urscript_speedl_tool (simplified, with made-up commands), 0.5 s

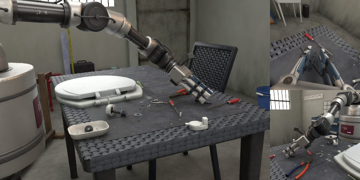R 259 320 1030, 69 62 -37, -47 0 -88, 31. Camera 356, -1 27 96, 100 5 0

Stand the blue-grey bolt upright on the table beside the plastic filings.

speedl(in_tool([-0.007, 0.000, 0.006, 0.00, 0.00, 0.00]), a=5)
rq_move(190)
